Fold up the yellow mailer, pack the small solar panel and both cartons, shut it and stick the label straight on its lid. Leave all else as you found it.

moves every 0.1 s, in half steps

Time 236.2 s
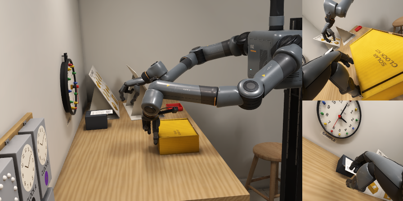C514 R463600670467594506407466515030t517524623i526570625m506570624r487540567e566555727 L496622583499599514515514402078t517501624i528406625m506406625r487460567e584572542

R425516571501506514500
R429514564500504513500e495510488
R457508538500502509500e496504491
R487502511e497502496
hold
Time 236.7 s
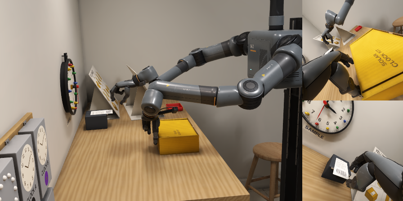C514 R450603681460591508410459517030t517524623i526570625m506570624r487540567e565557725 L496622583499599514515514402078t517501624i528406625m506406625r487460567e584572542

hold
hold
hold
R504520497503498515500
R510540494504496531500
R513550493505494537500
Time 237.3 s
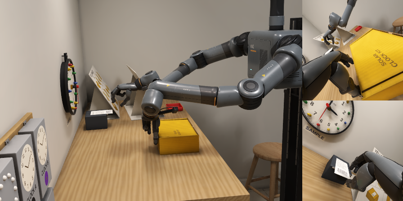C514 R451607681450586509415449515030t517524623i526570625m506570624r487540567e568562726 L496622583499599514515514402078t517501624i528406625m506406625r487460567e584572542

R507546490505494537500
R489540492504496527500e502534476
R469532490500496516500
R457516491501498507500
R456508492
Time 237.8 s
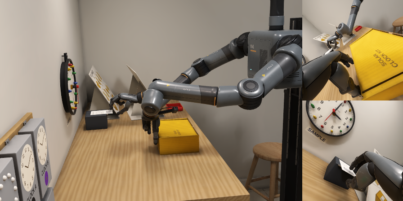C514 R445616679433573510428432510030t517524623i526570625m506570624r487540567e567571718 L496622583499599514514514402078t517501624i528406625m506406625r487460567e584572542

R472500496
hold
hold
Rt500502500i500497500m500497500
Rt500504500i500495500m500495500
